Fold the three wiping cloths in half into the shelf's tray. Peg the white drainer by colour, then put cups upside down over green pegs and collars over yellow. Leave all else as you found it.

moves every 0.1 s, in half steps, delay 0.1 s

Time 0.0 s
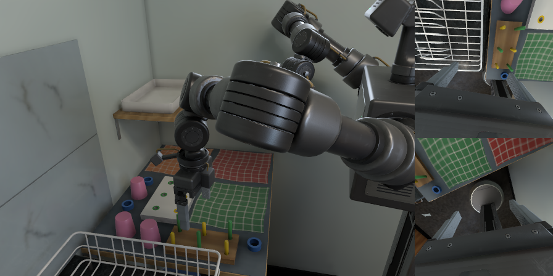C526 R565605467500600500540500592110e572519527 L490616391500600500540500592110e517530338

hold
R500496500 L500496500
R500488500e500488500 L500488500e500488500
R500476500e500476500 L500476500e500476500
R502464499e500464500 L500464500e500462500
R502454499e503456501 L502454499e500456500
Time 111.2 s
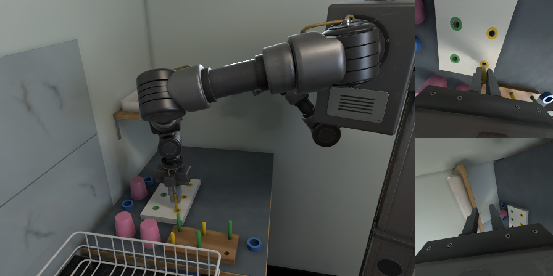C526 R521588540416550520549587489025e607617503 L469654451500600500597500477011e474546404

L500502500
L499506498
L501508497501500502500
L502510499
L502510499
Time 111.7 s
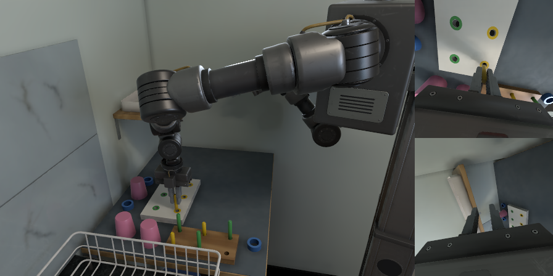C526 R521588540416550520549587489025e607617503 L469655451500600500597500477011e474547403

L500510500
L500510500
L500510500
L500510500
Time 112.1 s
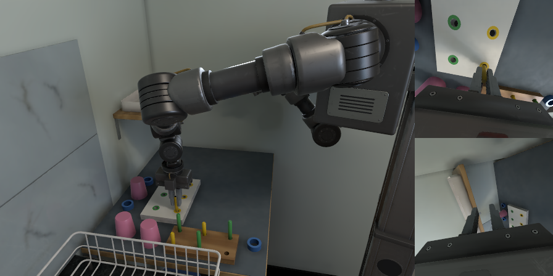C526 R521588540416550520549587489025e607617503 L469657451500600500597500477011e475548404

L500510500
L500510500
L500508500
L500506500
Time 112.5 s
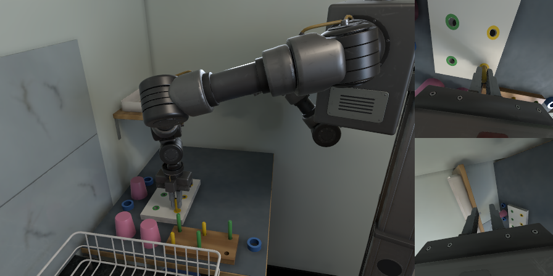C526 R521588540416550520549587489025e607617503 L469659451500600500597500477011e475550404

L500506500
L500506500
hold
L500504500
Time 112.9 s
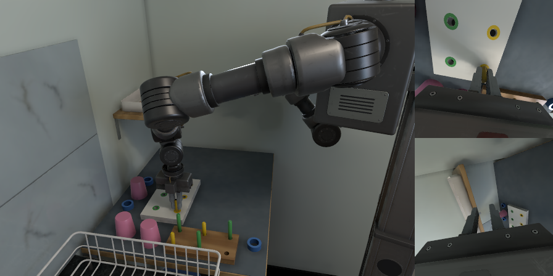C526 R521588540416550520549587489025e607617503 L469660451500600500597500477011e475551404

hold
L500504500
hold
L500504500
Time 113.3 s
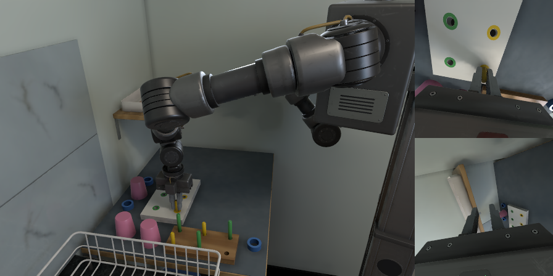C526 R521588540416550520549587489025e607617503 L469661451500600500597500477011e475551405

hold
L500504500
R500500500 L500506500
L500500500
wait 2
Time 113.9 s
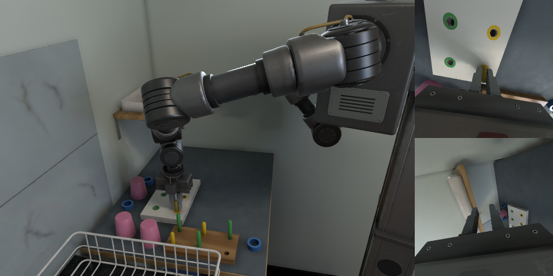C526 R521588540416550520549587489025e608617503 L469661451499600500597500477011e476551405

hold
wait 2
L500500500500500500517
hold
hold
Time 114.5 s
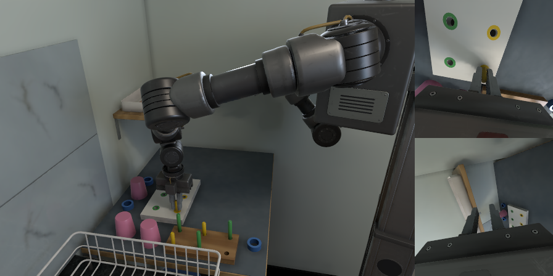C526 R521588540416550520549587489025e608617503 L469661451500600500597500477011e475551405

hold
R500500500
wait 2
L500494500
L500488500
